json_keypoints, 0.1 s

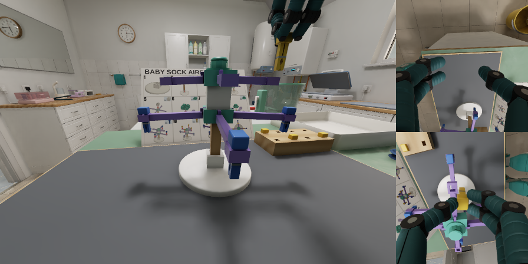R 430 -191 287, -4 4 -100, -99 16 4, 10, tips 0 -13 145, 12 15 146, -12 14 147. L 434 376 311, 0 0 -100, 100 -9 0, 46, tips 0 32 145, 12 -31 147, -12 -31 146. Base. Head -9 20. Camera 200 -14 209, 93 -14 -34, -15 -99 0
{"right": {"points": [433.9, -194.8, 406.6, 444.3, -192.9, 286.1, 414.8, -188.1, 287.4], "thumb": [0.0, -12.9, 144.9], "index": [11.5, 14.7, 145.9], "middle": [-11.5, 13.5, 146.6]}, "left": {"points": [433.1, 375.8, 431.0, 466.3, 373.1, 311.1, 400.8, 379.0, 310.9], "thumb": [0.0, 31.9, 145.2], "index": [11.5, -30.9, 146.6], "middle": [-11.5, -31.1, 146.2]}, "base": [0.0, 0.0, 0.000], "head": [-0.149, 0.351]}

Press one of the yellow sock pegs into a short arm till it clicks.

{"right": {"points": [433.7, -194.3, 406.4, 439.2, -191.4, 286.2, 419.5, -188.2, 287.0], "thumb": [0.0, 3.0, 137.3], "index": [11.5, 2.6, 140.9], "middle": [-11.5, -1.0, 140.9]}, "left": {"points": [433.1, 375.6, 430.8, 466.3, 373.0, 311.0, 400.7, 378.8, 310.7], "thumb": [0.0, 32.5, 145.2], "index": [11.5, -31.0, 146.6], "middle": [-11.5, -31.5, 146.1]}, "base": [-0.1, 0.0, 0.000]}
